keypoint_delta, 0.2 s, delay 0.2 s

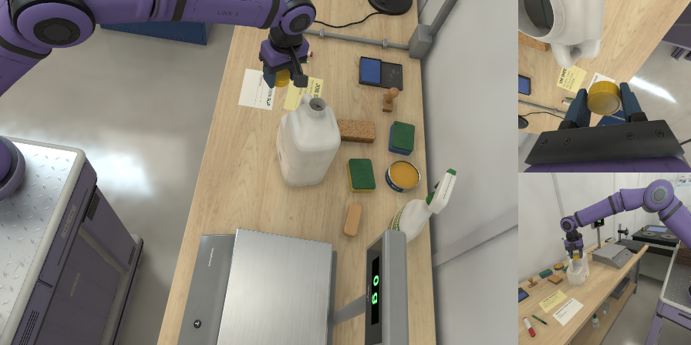R 101 720 628, -1 100 -1, -89 -1 -47, 47. Camera 993, 7 89 46, 100 -7 0

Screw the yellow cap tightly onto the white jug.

R566442465487500497512500503
